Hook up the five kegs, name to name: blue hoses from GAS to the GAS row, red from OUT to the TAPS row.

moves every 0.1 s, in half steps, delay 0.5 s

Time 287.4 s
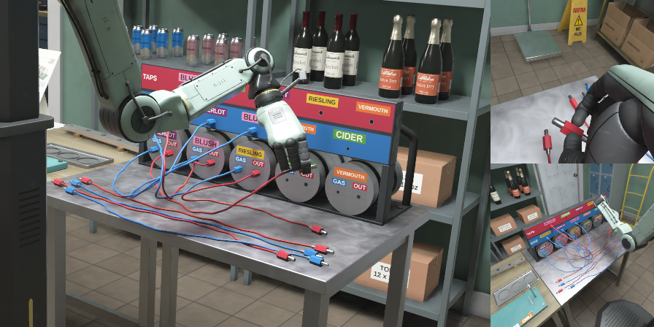C515 R538607639534592520524512404000t522545628i524575630m508552584r487549575e445576601

R456434553502464500500t501504498i500496499m500500498
R460422547502464498500t501505497i501495498r500500498
R464414543500464498500t501506497m500501498
R476438546500466500500i501494497r500501498
R493486558500472502500t501507497m500500498
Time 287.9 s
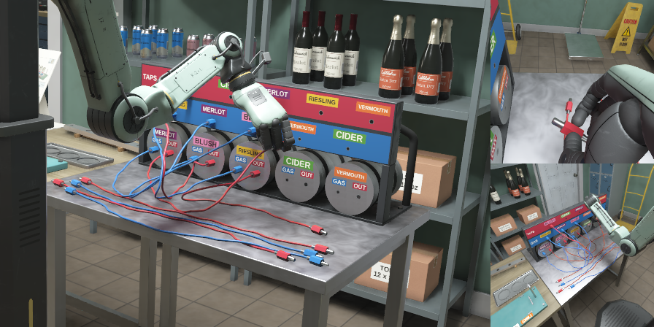C515 R525601658526592531553513416000t522545628i524575630m508552584r487550575e440577602

R506518557500478502500i501493497m500500498
R511530541502488502500t501508496i501492497r500500499
R510526523502494502500
Rt501509495i501491496m500500498r500501498
Rt501509496
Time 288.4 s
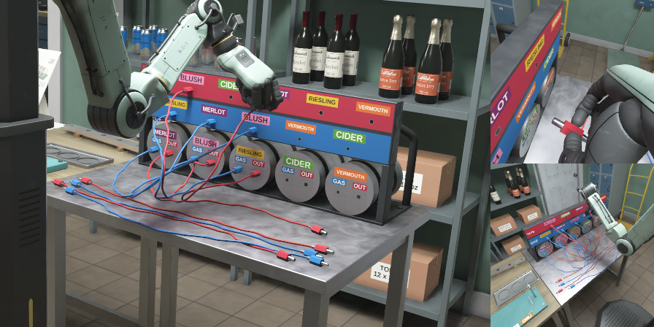C515 R514581672515591538578512439000t522545628i524575630m508553581r487550572e440576607

Rt501506498i501495498m500501498r500501498
Rt501504498i501496498m500501498
R502500502498500502500
R506498506496498504500r500500499
R507496511494498504500
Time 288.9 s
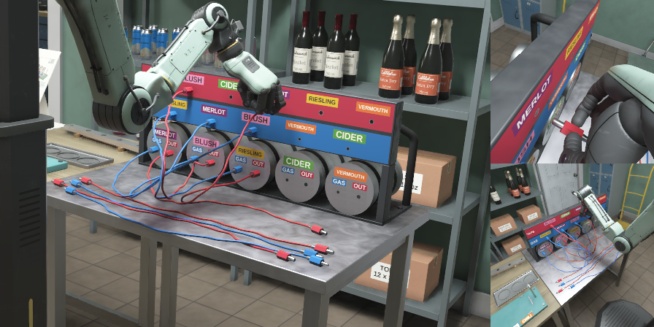C515 R516586682509591539585514449000t522545628i524575630m508553579r487551570e442574610

R509496511492498505500
R509494511494496506500
R509496511496498504500
R509498511496498502500
R507500511
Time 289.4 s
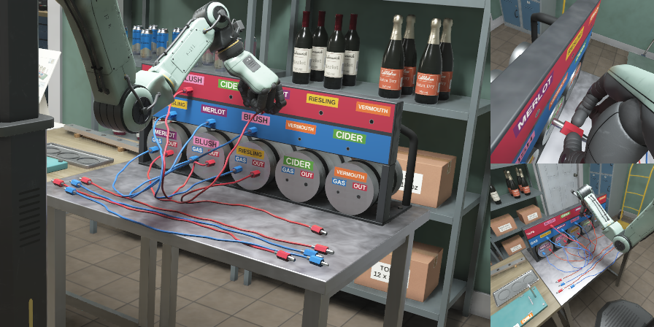C515 R516586682508592538585514449000t522545628i524575630m508554576r487552568e443574611

R505498510
R505498508
R506500506
hold
Rt501505498
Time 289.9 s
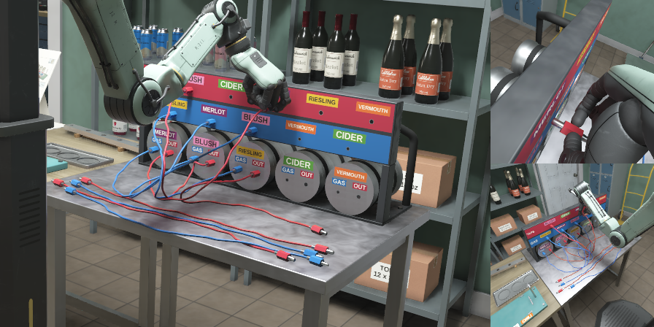C515 R518585685504594533585514450000t522545628i524575630m508554576r487552567e447571616

Rt502506497i501494497
Rt502507497i501493497
R500500502502502498500t502512494i502489495
R502498502504504498500t502514493i502487494
R502496502504504498500t503515492i503486493
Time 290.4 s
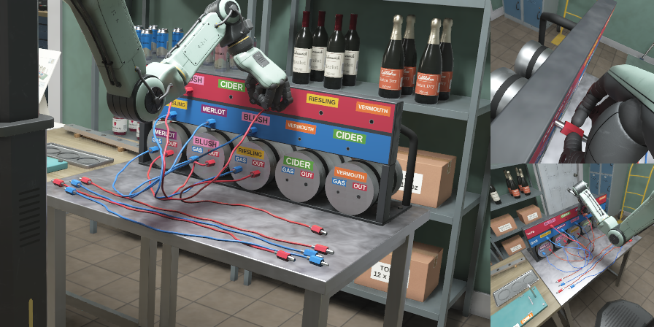C515 R519585687503594533585514450000t522545628i524575630m508554576r487552567e448570618

R502496504504504496500i503485492
R502496504504504496500
R502494504504504496500
R502494506506504496500
R503494508506504496500
R507494511506502496500
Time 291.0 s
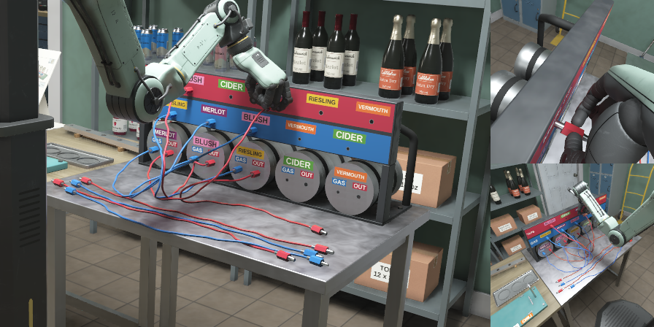C515 R520585687505594535585514449000t521546628i524575630m508554576r487552567e447570617

R509494515506502496500
R507496513504500496500
hold
hold
R502498504t504511494i502488494
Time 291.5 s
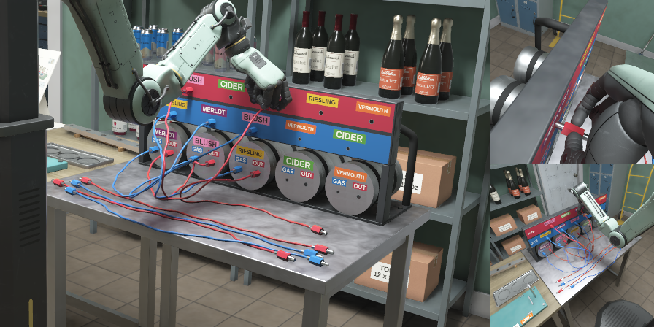C515 R520584688510592539583514446000t521546628i524575631m508554576r487552567e446571616

R502502500t501504498i500496498
Rt500499500i500501500
R500502498
R495504490502502498500t500499500i500501500
R488506479504502498500t500499500i500501500
